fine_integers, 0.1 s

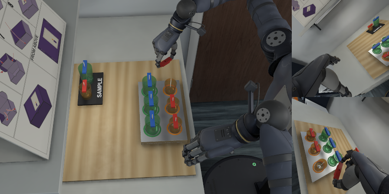R 438 -352 158, 0 -1 -100, 82 57 -1, 36, tips 15 12 124, 15 83 125, 7 44 63, -10 42 57, -22 42 51. L 395 143 344, 0 0 -100, -100 9 0, 96, tips 15 12 123, 21 -106 124, 4 -106 125, -13 -107 122, -28 -104 102. Camera 595 517 1140, -5 -58 -81, -100 10 0
43769,-35167,15772,14605,27757,-138,3610,1504,1222,12419,1483,8273,12516,671,4392,6290,-965,4198,5654,-2177,4169,5115,39465,14308,34410,21209,-23127,-3,9600,1504,1198,12309,2111,-10566,12424,396,-10620,12530,-1255,-10691,12154,-2815,-10437,10222

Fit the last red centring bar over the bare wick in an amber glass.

43469,-34172,16118,12250,28856,-129,2114,1577,2037,12342,1593,7503,12468,670,4494,6246,-1020,4250,5614,-2149,4170,5101,39488,14320,34402,21208,-23125,-4,9600,1501,1197,12309,2112,-10566,12424,395,-10619,12530,-1257,-10691,12154,-2817,-10437,10222
